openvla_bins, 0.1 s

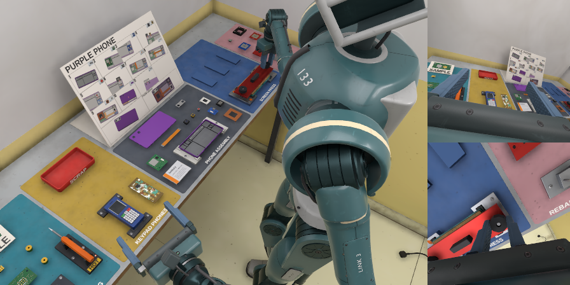R 216 -321 1553, -6 65 75, 81 -41 42, 29. L -142 173 801, -66 -54 52, 75 -54 38, 110. Base. Camera 993, 6 -66 -75

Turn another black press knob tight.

128 128 128 129 128 129 46 128 128 128 128 128 128 255 128 128 128
